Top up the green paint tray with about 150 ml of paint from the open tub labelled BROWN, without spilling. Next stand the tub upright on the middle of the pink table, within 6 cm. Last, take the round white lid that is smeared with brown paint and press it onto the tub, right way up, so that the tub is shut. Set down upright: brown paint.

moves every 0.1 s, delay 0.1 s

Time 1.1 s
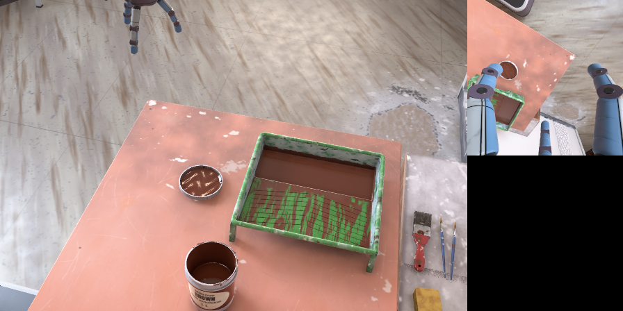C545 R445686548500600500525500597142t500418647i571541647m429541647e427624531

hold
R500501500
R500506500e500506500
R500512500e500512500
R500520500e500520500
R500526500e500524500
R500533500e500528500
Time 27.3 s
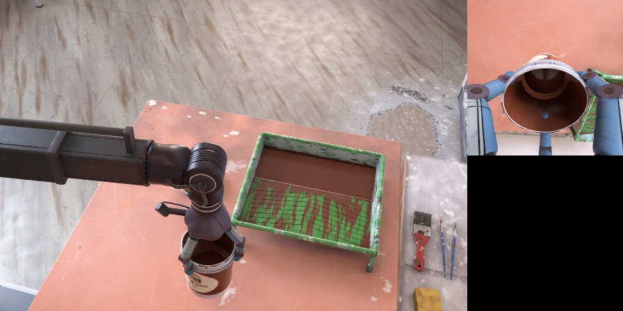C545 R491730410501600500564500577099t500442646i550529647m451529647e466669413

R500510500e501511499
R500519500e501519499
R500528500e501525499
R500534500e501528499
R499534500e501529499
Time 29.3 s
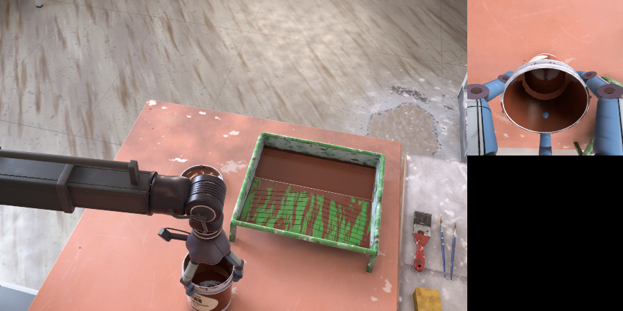C545 R491750409501600500564499577099t500442646i550529647m451529647e466689412

Rt500453482i538522487m462521488
Rt500462482i534520485m462521483
R500499500i522512484m478512484
Rt500490493i512507491
Rt500493494
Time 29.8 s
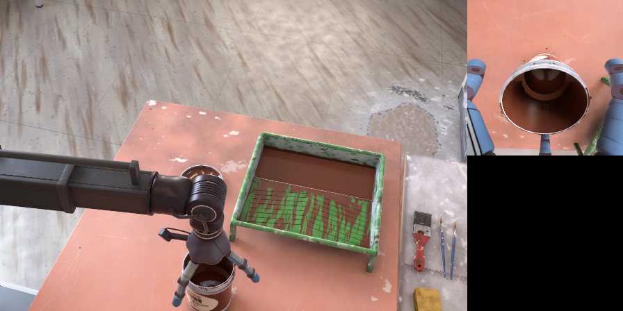C545 R491750410500600500564500577142t500399634i589551634m410552634e466689412

Rt500497497m498501498
R500496500t500499498e500496500
R500488500e500488500
R500478500e500480500
R500471500e500473500
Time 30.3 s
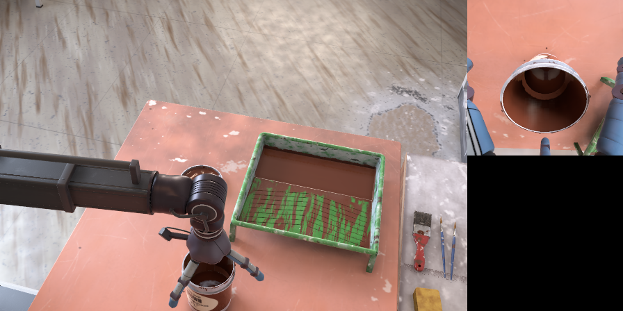C545 R491749410500600500564500577142t500391627i596555629m405555629e466688412

R500468500e500471500
R500471500e500471500
R500477500e500477500
hold
hold
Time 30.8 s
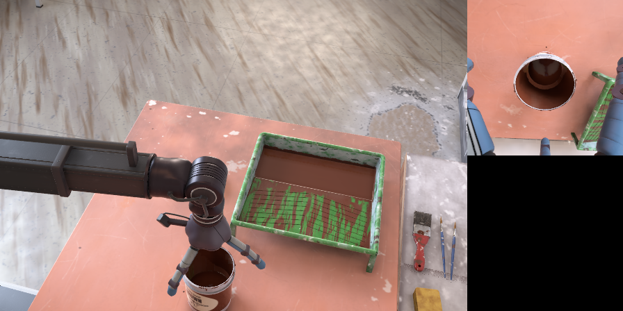C545 R491738410500600500564500577142t500392627i596555629m405555629e466676412

hold
R499501511500496500500t500502502i498499501m501499501
R498500523500491500500t500507507i493496505m507496505
R497500539499485500500t500512511i488493508m512493509
R497500549499481500500t500511509m511493509
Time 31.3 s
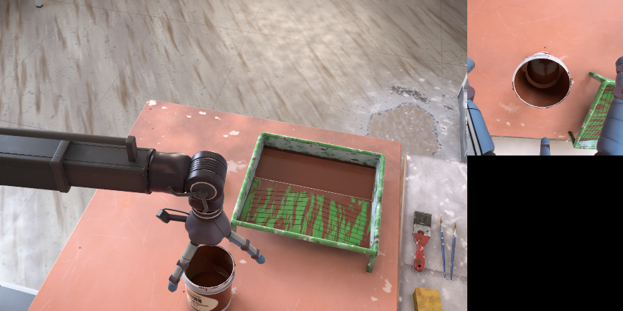C545 R491737412500600500561500580142t500394629i593554631m406554630e466675415

R497500556499479500500t500509506i491495507m510494508
R496500558499478500500t500507505i494497505
R496500558499478500500t500505504i495497504m506497504
R496500558499478500500t500504503i496498503
R496500558499478501500t500505502i491495505m509495505
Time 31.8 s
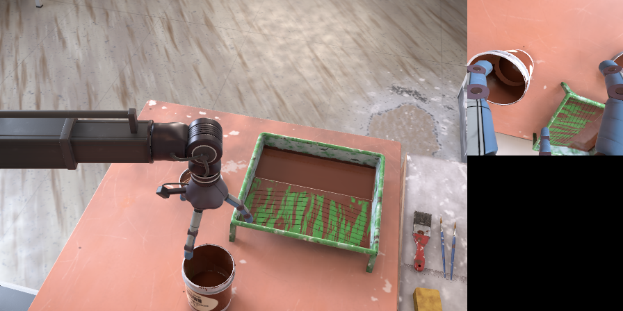C545 R489737435500600498534502594142t500408641i581547640m420546640e464675435

R496500558499478501500t500501500i498499501m501499501
R496500558499478501500
R496500558500478500500
R496500559500478500500
R496500558500478500500
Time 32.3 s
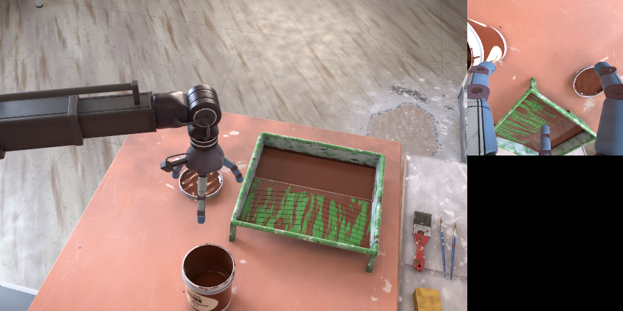C545 R486736462501600496499504600142t500410642i577545642m423544643e461675461

R496500558499478500500
R496500556499479500500
R497500548499482500500
R497500536500487500500
R499500520500492500500
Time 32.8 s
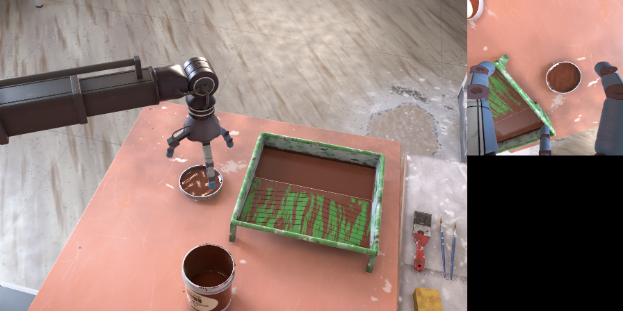C545 R485736484502600495471505596142t500410642i578545642m422544642e460675479

R499500509
hold
hold
hold
hold
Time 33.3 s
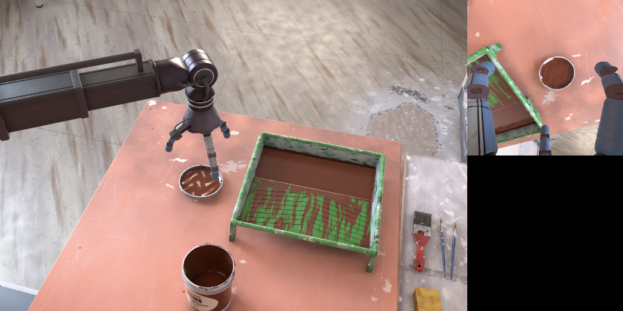C545 R484736489502600495464505593142t500410642i578545642m422544642e459675483

R500502500
R500506500e501506500
R500514500e501514500
R500522500e501521500
R500530499e501527499
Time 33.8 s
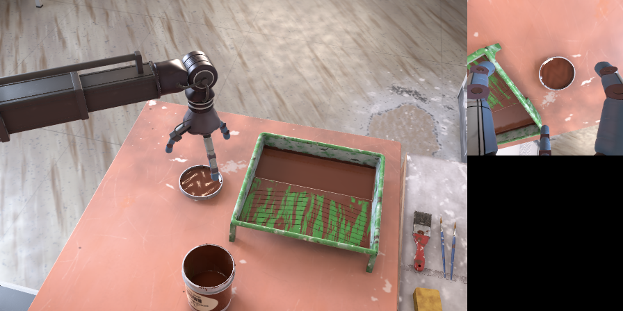C545 R484738489502600495465505593142t500410642i578545642m422544642e459677483

R500536499e501529499
R500536500e501529499
R500535500e501528500
R500535500e501528500
R500535500e501528500
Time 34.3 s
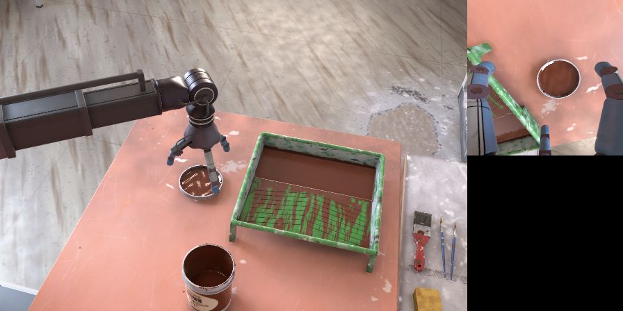C545 R484750489502600495465505593142t500410642i578545642m422544642e459689483

R500535500e501528500
R500535500e501528500
R500534500e501528500
R500535500e501528500
R500532500e501528500
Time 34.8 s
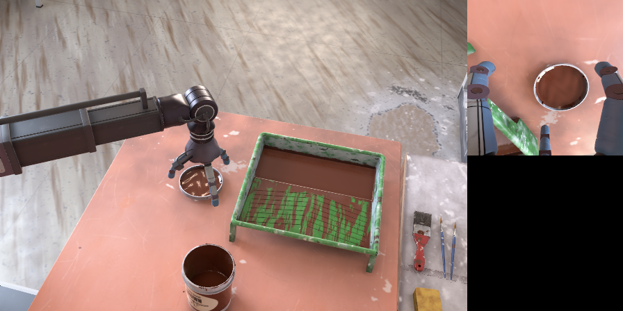C545 R484763489502600495465505593142t500410642i578545642m422544642e459701483

R500527500e500527500
R500519500e500519500
R500509500
hold
hold
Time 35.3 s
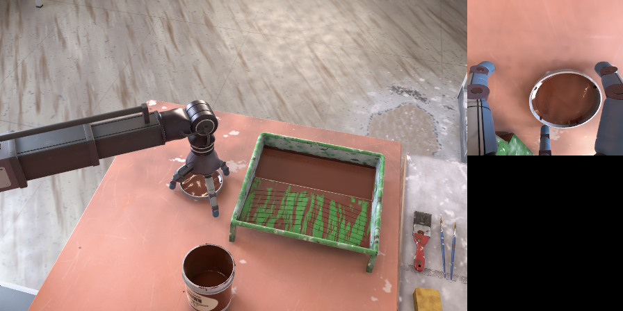C545 R484773489502600495465505593142t500410642i578545642m422544642e459711483

Rt500502501i499499501m503499502
Rt500508504i494496504m508496504
Rt500511505i491495505m511494504
Rt500510504i491495504m511494503
Rt500507502i491495502
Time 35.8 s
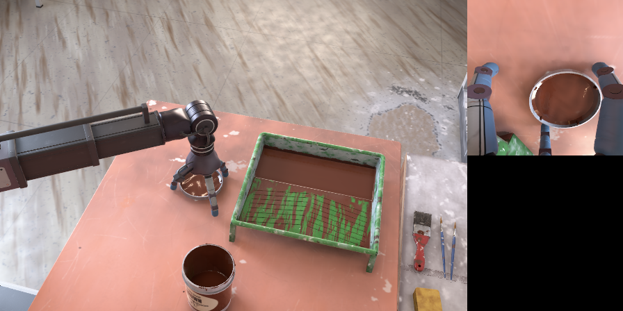C545 R484772489502600495465505593142t500418646i572541645m431540646e459711483

Rt500504500m505497500
Rt500504500i499500500m501500500
Rt500500499i497499501m503499501
Rt500497501i492496503m508496503
Rt500501502i485492504m514492504
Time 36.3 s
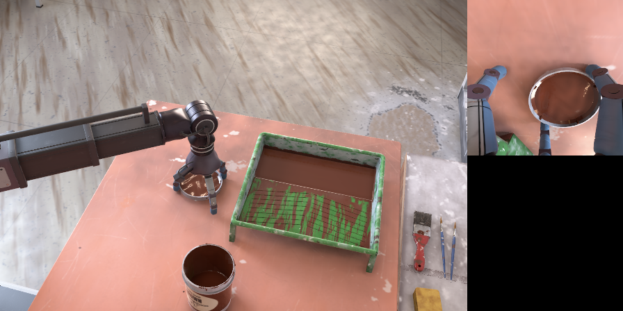C545 R484772489502600495465505593137t500425647i568539646m434538646e459711483

Rt500505503i482490504m518491504
Rm517492503
Rt500504501
hold
hold
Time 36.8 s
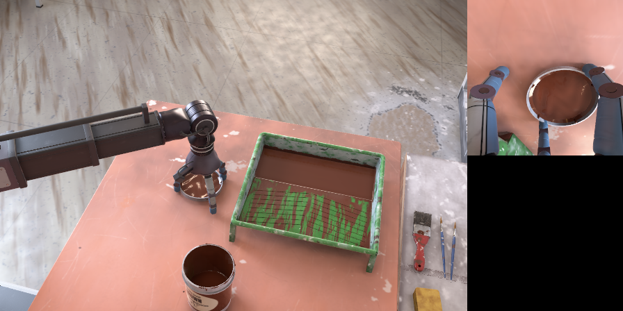C545 R484772489502600496465505593130t500428649i566534647m435533647e459711483

hold
hold
hold
hold
hold
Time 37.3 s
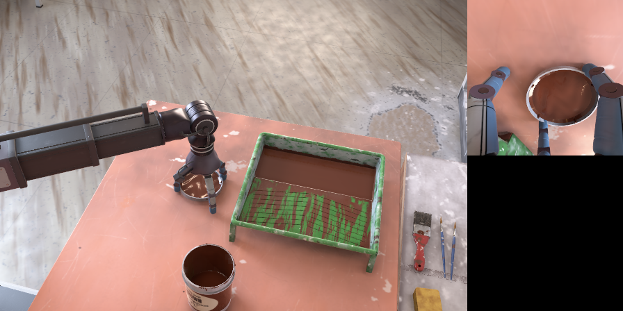C545 R484772489502600496465505593129t500429649i566534647m436533647e459711483

hold
hold
hold
hold
hold
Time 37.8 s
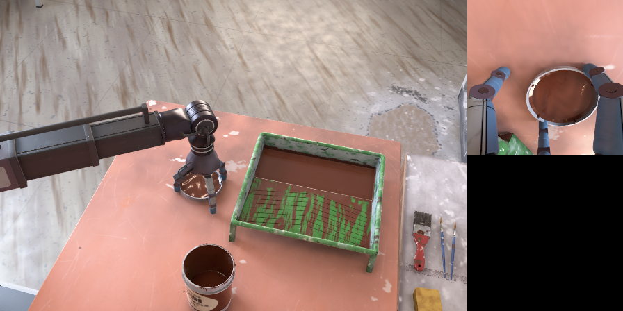C545 R484772489502600496465505593129t500429649i566534647m436533647e459711483

hold
hold
hold
hold
hold
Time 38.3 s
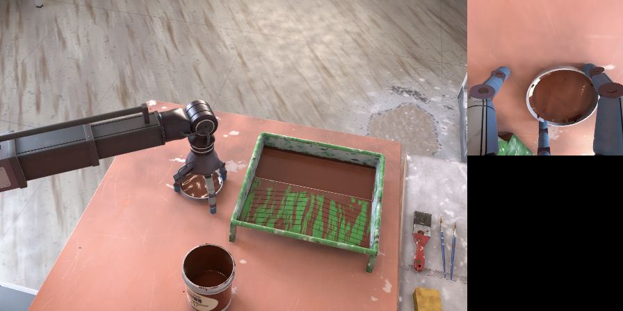C545 R484772489502600496465505593129t500429649i566534647m436533647e459711483

hold
hold
hold
hold
hold
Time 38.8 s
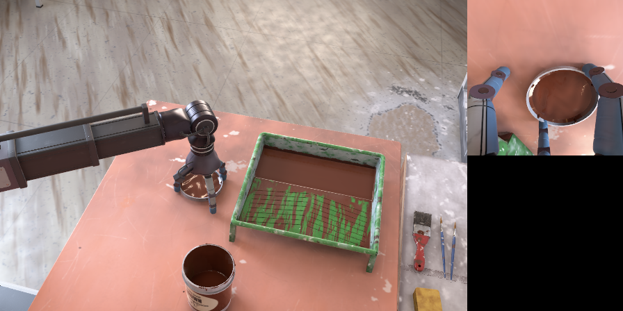C545 R484772489502600496465505593129t500429649i566534647m436533647e459711483

hold
hold
hold
hold
hold
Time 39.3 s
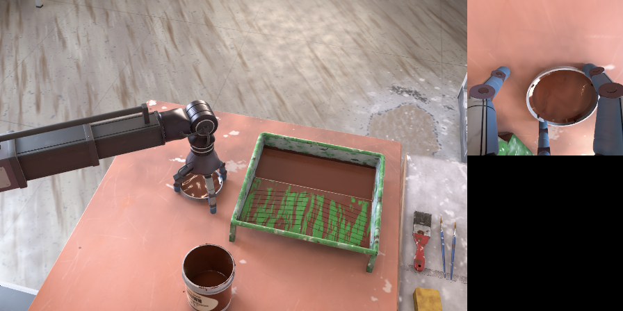C545 R484772489502600496465505593129t500429649i566534647m436533647e459711483

hold
hold
hold
hold
hold
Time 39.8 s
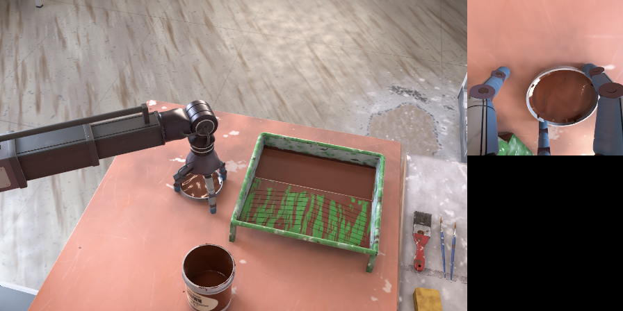C545 R484772489502600496465505593129t500429649i566534647m436533647e459711483

hold
hold
hold
hold
hold
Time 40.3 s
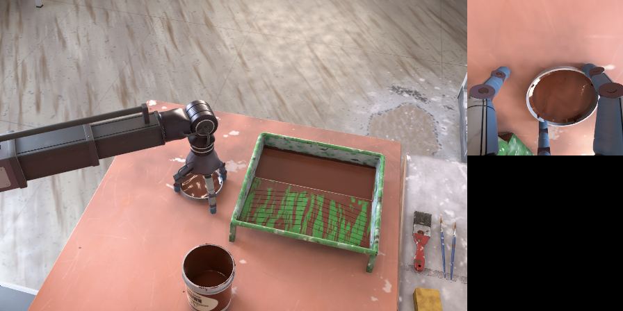C545 R484772489502600496465505593129t500429649i566534647m436533647e459711483

hold
hold
R501497499
R501491499e500491500
R500483499e500483500
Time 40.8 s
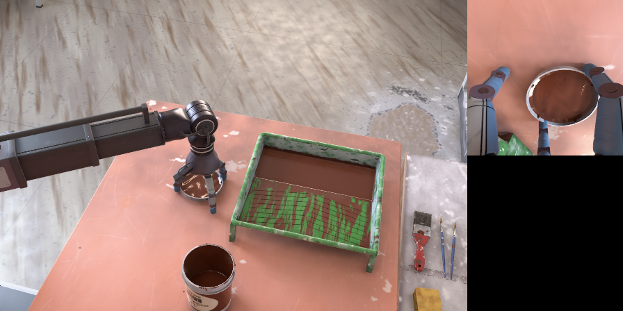C545 R484772489502600496465505593129t500429649i566533647m436532647e459711483

R500478500i483496503e500478500
R500479500e500479500
R500487500
hold
hold
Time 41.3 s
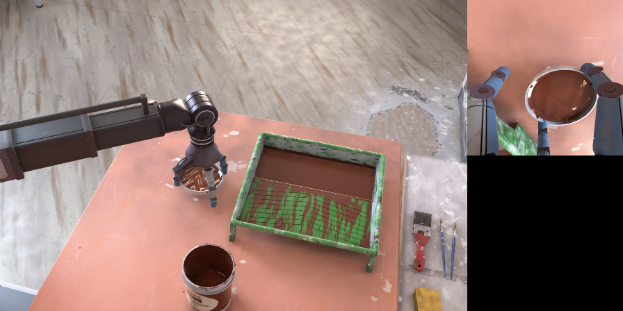C545 R484765489502600495465505593128t500429649i566532648m435531647e460704483

hold
hold
R500499497496500499500
R500498493492500497500
R498496486487500495500
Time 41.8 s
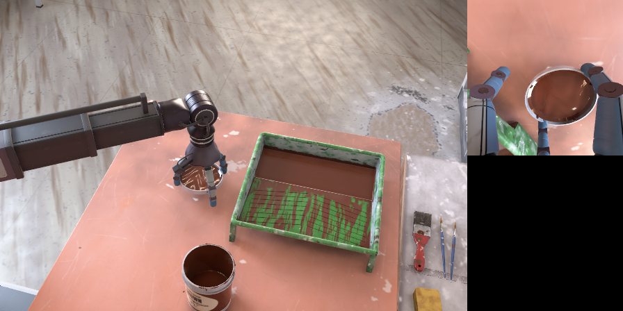C545 R484765489502600494465506593128t500429649i566532648m435531647e459703483

R497493479483500494500
R496490473480500493500
R496487469479499493500
R495484465479499492500
R495482463479499492500
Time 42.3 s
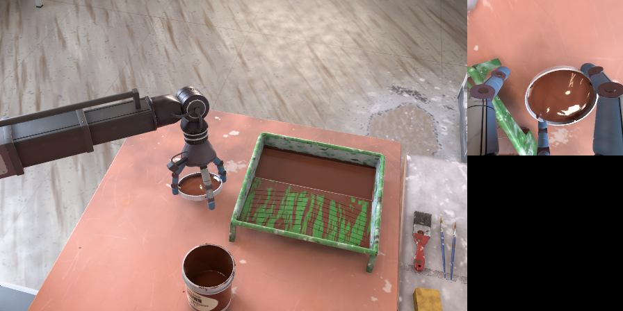C545 R483762479511595471466531589128t500429649i566532648m435531647e454703487

R494479461479499492500
R495477460479498492500
R494474458479498492500
R494472457479498492500
R494469456479499492500
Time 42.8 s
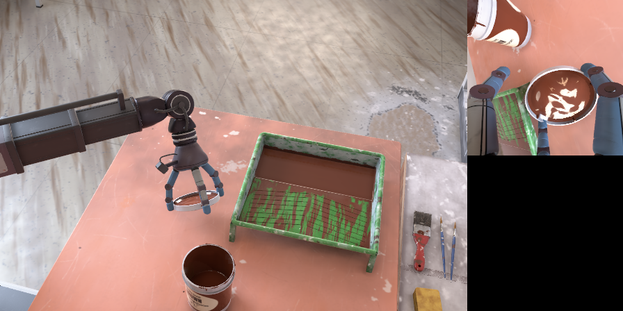C545 R482753462523580445470560574128t500429649i566532648m435531647e445703486

R494467457479498492500
R494465458479498492500
R493463459479498492500
R493462460479499491500
R493460462479499491500
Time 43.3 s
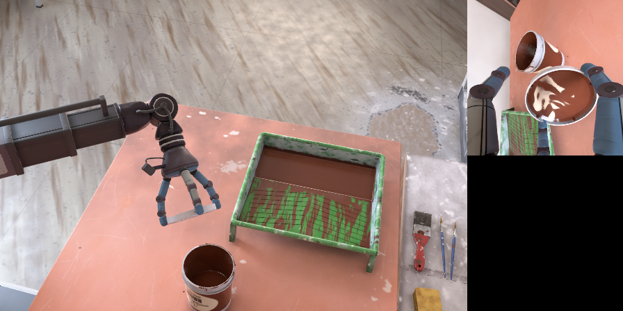C545 R480738443533557425477582552128t500429649i566532648m435531647e436703479

R494459465479498491500
R494457468479498491500
R494456472479498491500
R494457475480499491500
R495463482483499492500
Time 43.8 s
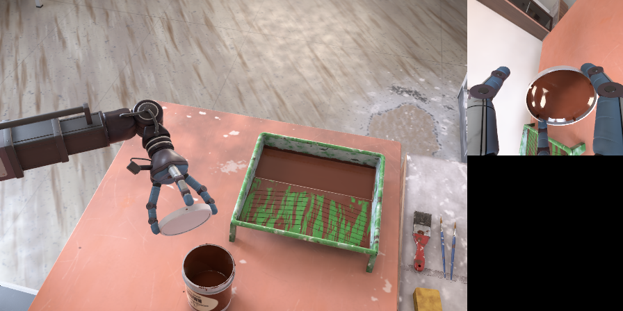C545 R477719426542525412489597522128t500429649i566532648m435531647e428703471

R497472487487500494500
R498483494492500496500
hold
hold
R500499500
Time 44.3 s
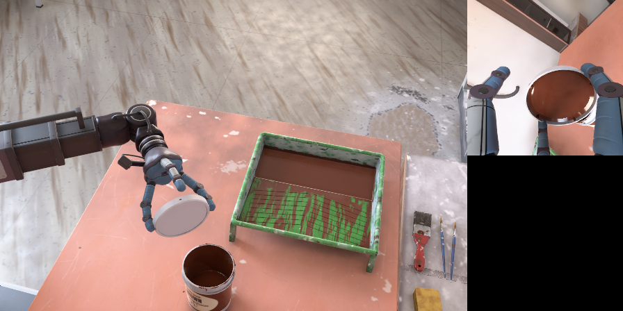C545 R476709422543509410496600508128t500429649i566532648m435531647e426703469

hold
hold
R500503500e500503500
R500509500e500509500
R500516500e500516500
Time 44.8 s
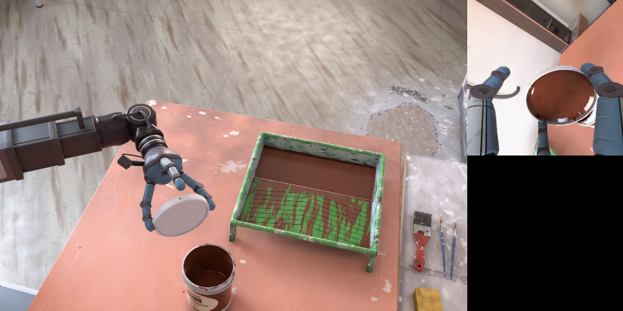C545 R476709422543509410496600508128t500429649i566532648m435531647e427703469

R500523500e500522500
R500529500e500526500
R500535500e500528500
R500535500e500529500
R500534500e500528500
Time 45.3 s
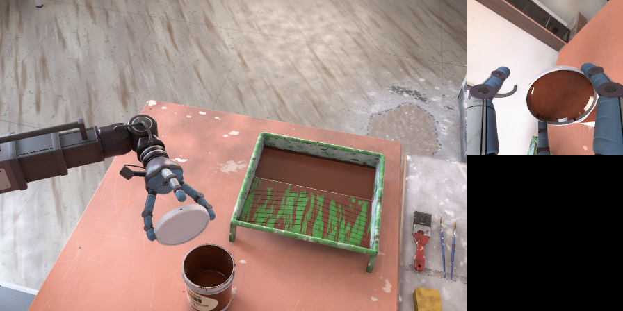C545 R476718422543509410496600508128t500429649i566532648m435531647e427713469

R500532500e500528500
R500531500e500528500
R500531500e500528500
R500531500e500528500
R500532500e500528500
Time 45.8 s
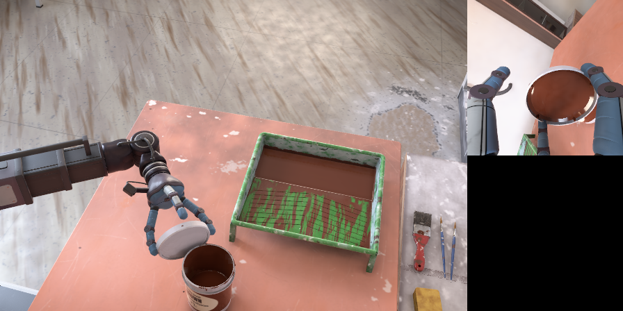C545 R476732422543510410496599509128t500429649i566532648m435531647e427725469

R500532500e500528500
R500531500e500528500
R500531500e500528500
R500531500e500528500
R500530500e500528500
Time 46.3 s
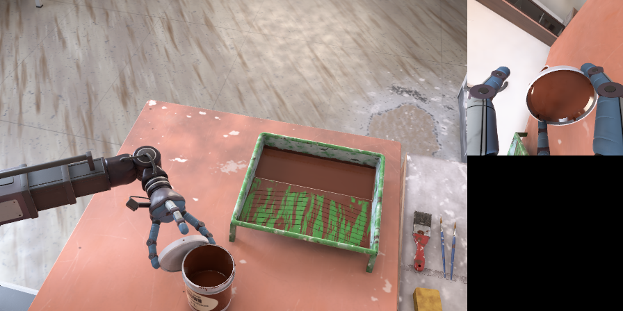C545 R476745422543510410496599509128t500429649i566532648m435531647e427740469

R500526500e500528500
R500521500e500524500
R500513500e500516500
hold
hold
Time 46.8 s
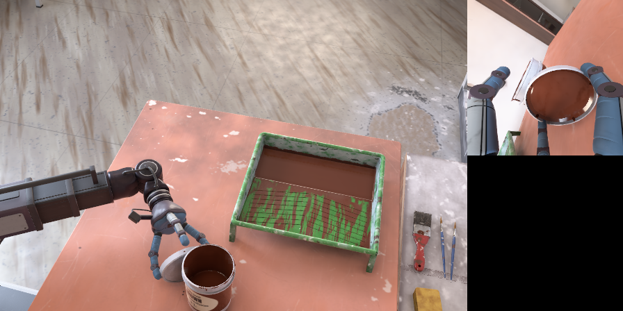C545 R476754422543508410496600508127t500429649i566530648m435529648e427749469

hold
hold
hold
R497501508
R493501516
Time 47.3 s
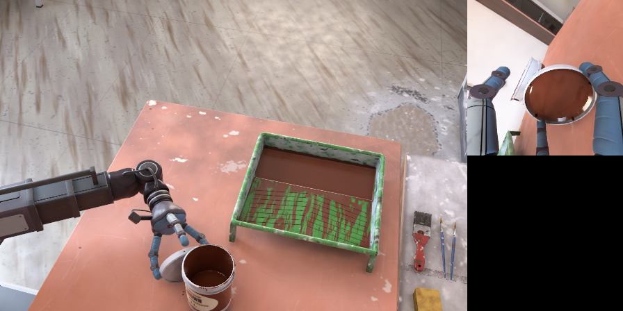C545 R476754422543508410496600508126t500429649i566529648m435528648e426749469

R489501525
R487501528
R486502530501500500500
R486503530501500501500
R487506529503500501500
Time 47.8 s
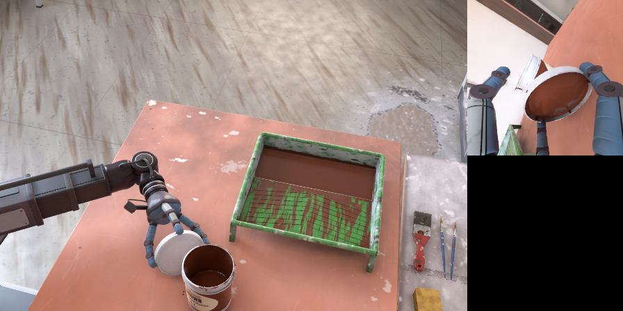C545 R472754431543509410496600508126t500429649i566529648m436528648e423749477

R488509528504500502500
R489513525506500503500
R490515522507500503500
R492518518508500504500
R493518515508500504500t500499500i484498503m516498503
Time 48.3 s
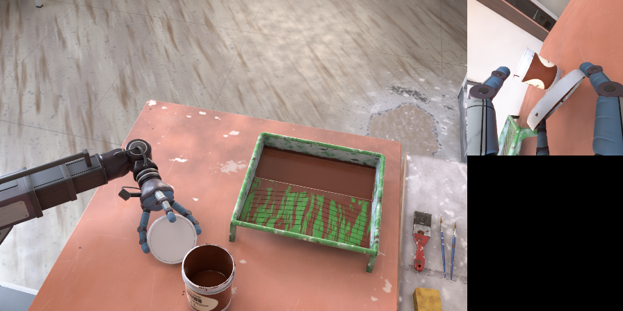C545 R466759444543516411493599515126t500429649i566529648m435528648e418749487

R495517512508500504500t500495499i491502502m509502502
R496514509506500503500t500486496i503509499m496509499
R498509505504500502500t500482493i512514495m488514495
R499504502t500485494i513512494m487515494
R500500500t500492495i511510494m489510494
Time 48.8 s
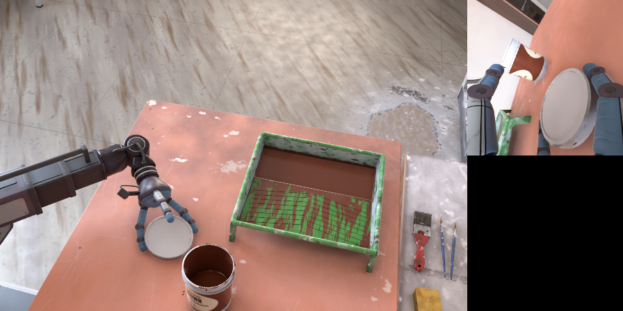C545 R464765448542526413489597523142t500417646i569537647m432536647e417749489

R500500500500500500500t500497498i509510494m491510494
R500499501i508510494m491511494
R500498501499500499500t500501500i508511494m491511494
R500497501i507511494m492512494
R500497501499500499500i506511494m493511494
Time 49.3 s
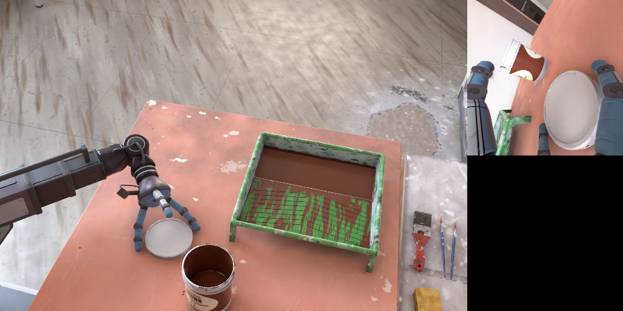C545 R464764448542525413489597522142t500409642i578541643m423540643e417749489

R500497501499500500500i504511494m495511494
R500498501499500500500
Ri502509496
Rm498507496
Ri501506498m499506497
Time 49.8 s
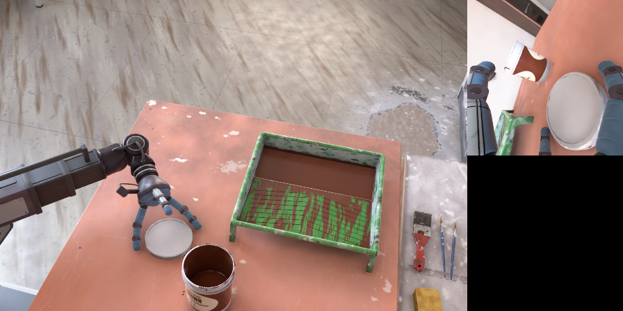C545 R464763448542522412490598520142t500410642i580547640m419547640e417749489

Ri501505499m499505498
Ri500505499m500505499
Ri500504499
R500498500i499504499m501504499e500496500
R500492500i499504500m501504500e500490500
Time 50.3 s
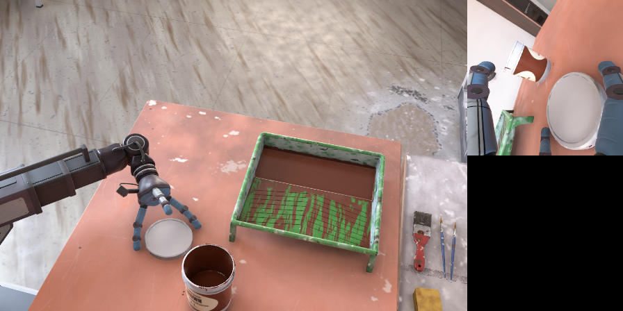C545 R464763448542522412490598520142t500410642i580547640m419547640e417749489

R500483500i498503500m502503500e500482500
R500474500i499500501m501500501e500476501
R500467500i498495502m502496502e500472501
R500464500m501495502e500471501
R500466500i499496501e500471501
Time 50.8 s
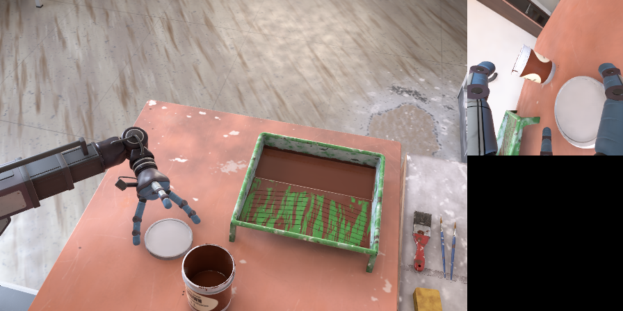C545 R464754448542522412490598520142t500410642i578548641m421548641e417739490

R500467500e500472500
R500468500e500472500
R500469500e500472500
R500469500e500472500
R500469500e500472500
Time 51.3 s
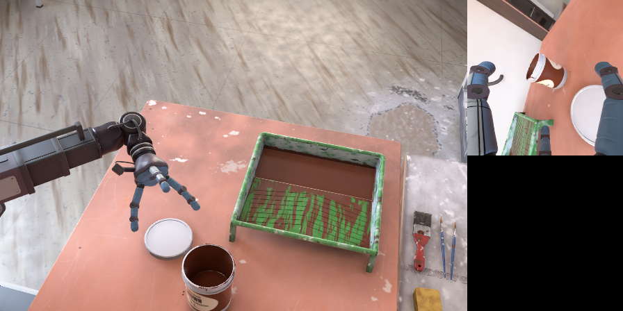C545 R464742448542521412491598519142t500410642i578545642m422546642e417729490

R500469500e500472500
R500469499e500472500
R500470499e500472500
R500473499e501472499
R500480500e501477500
